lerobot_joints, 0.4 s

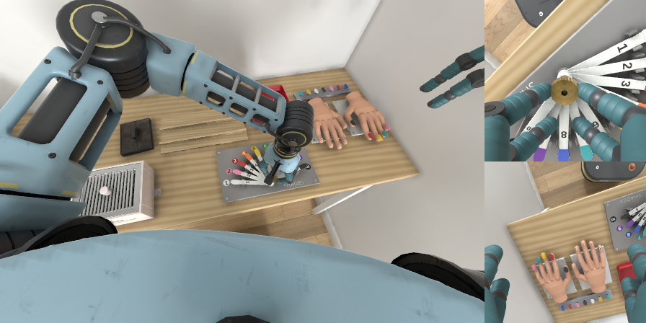R joints 3 132 11 108 -46 88 110, 385 -352 1163, 0 0 -100, 0 100 0, 112, tips 19 -66 131, 19 66 131, -19 66 131, -19 -66 131. L joints 100 1 -112 100 -84 67 162, 340 -71 885, -1 0 -100, 41 91 0, 21, tips 19 18 131, 19 -19 131, -19 -15 130, -19 15 131. Torso joints 697. Base. Head 6 63. Camera 116 5 1377, 45 5 -89, 11 -99 0
{"right_j1.pos": 2.6, "right_j2.pos": 132.0, "right_j3.pos": 10.8, "right_j4.pos": 107.6, "right_j5.pos": -46.1, "right_j6.pos": 88.4, "right_j7.pos": 110.1, "right_grip.pos": 100, "right_thumb_x.pos": 18.6, "right_thumb_y.pos": -65.8, "right_thumb_z.pos": 131.2, "right_index_x.pos": 18.6, "right_index_y.pos": 65.7, "right_index_z.pos": 131.2, "right_middle_x.pos": -18.6, "right_middle_y.pos": 65.7, "right_middle_z.pos": 131.2, "right_ring_x.pos": -18.6, "right_ring_y.pos": -65.7, "right_ring_z.pos": 131.2, "left_j1.pos": 99.6, "left_j2.pos": 0.8, "left_j3.pos": -111.7, "left_j4.pos": 100.3, "left_j5.pos": -83.6, "left_j6.pos": 67.1, "left_j7.pos": 162.1, "left_grip.pos": 19, "left_thumb_x.pos": 19.0, "left_thumb_y.pos": 17.8, "left_thumb_z.pos": 131.0, "left_index_x.pos": 18.6, "left_index_y.pos": -19.3, "left_index_z.pos": 131.1, "left_middle_x.pos": -18.6, "left_middle_y.pos": -15.2, "left_middle_z.pos": 130.4, "left_ring_x.pos": -18.6, "left_ring_y.pos": 14.8, "left_ring_z.pos": 130.6, "t1.pos": 697.0, "forward.pos": 0.0, "left.pos": 0.0, "turn_left.pos": 0.0, "pan.pos": 6.1, "tilt.pos": 62.9}

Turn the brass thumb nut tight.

{"right_j1.pos": 2.8, "right_j2.pos": 132.0, "right_j3.pos": 10.7, "right_j4.pos": 107.7, "right_j5.pos": -46.1, "right_j6.pos": 88.4, "right_j7.pos": 110.2, "right_grip.pos": 100, "right_thumb_x.pos": 18.6, "right_thumb_y.pos": -65.8, "right_thumb_z.pos": 131.2, "right_index_x.pos": 18.6, "right_index_y.pos": 65.7, "right_index_z.pos": 131.2, "right_middle_x.pos": -18.6, "right_middle_y.pos": 65.7, "right_middle_z.pos": 131.2, "right_ring_x.pos": -18.6, "right_ring_y.pos": -65.7, "right_ring_z.pos": 131.2, "left_j1.pos": 97.9, "left_j2.pos": -1.0, "left_j3.pos": -109.9, "left_j4.pos": 100.6, "left_j5.pos": -85.6, "left_j6.pos": 69.1, "left_j7.pos": 110.2, "left_grip.pos": 3, "left_thumb_x.pos": 18.4, "left_thumb_y.pos": 4.4, "left_thumb_z.pos": 126.1, "left_index_x.pos": 18.6, "left_index_y.pos": 1.7, "left_index_z.pos": 122.8, "left_middle_x.pos": -18.6, "left_middle_y.pos": 2.0, "left_middle_z.pos": 123.6, "left_ring_x.pos": -18.6, "left_ring_y.pos": -2.6, "left_ring_z.pos": 123.9, "t1.pos": 697.0, "forward.pos": 0.0, "left.pos": 0.0, "turn_left.pos": 0.0, "pan.pos": 6.1, "tilt.pos": 62.9}
